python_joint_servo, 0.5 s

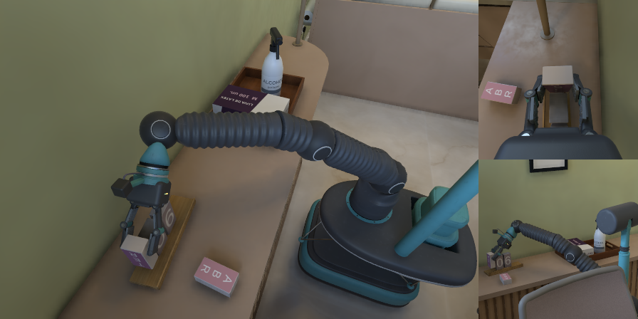R joints -36 47 31 44 78 -62, 600 586 99, -10 76 -64, 99 13 0, 45. Torso joints 155. Camera 322 731 611, 25 -62 -74, -93 -36 -1
arm.servo_j([-0.627, 0.817, 0.534, 0.764, 1.356, -1.077])
arm.gripper.move(0.045)
torso.move(0.155)

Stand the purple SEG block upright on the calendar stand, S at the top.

arm.servo_j([-0.629, 0.782, 0.655, 0.779, 1.293, -1.137])
arm.gripper.move(0.035)
